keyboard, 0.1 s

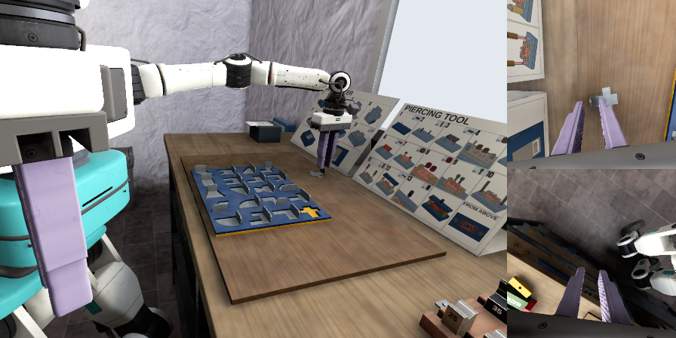R -133 169 171, 0 100 0, -71 0 71, 24. L 255 303 869, 0 100 0, -86 1 -51, 24. Base. Camera 350, 3 36 93, 100 -8 0

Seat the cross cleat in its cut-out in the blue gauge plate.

L> f4 w1
